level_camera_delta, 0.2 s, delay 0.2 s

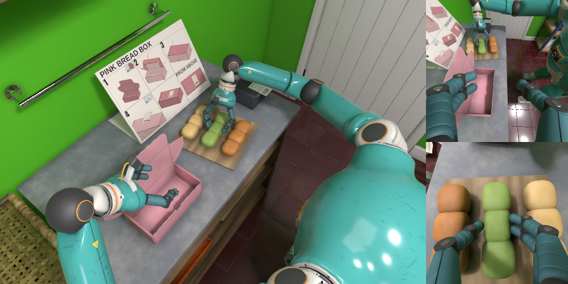R 16 868 741, -23 87 -43, -89 -1 45, 44, tips 0 -31 146, 12 29 147, -12 30 147. L -124 610 350, 44 67 60, 80 1 -60, 70, tips 0 44 145, 12 -43 147, -12 -43 147. Base. Camera 916, 0 79 61, 100 0 0

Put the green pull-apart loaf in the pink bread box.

R500500500500500500481t500510497i500492498m500491498 L500500500500500500501t500500500i500499499m500499499 B500500500
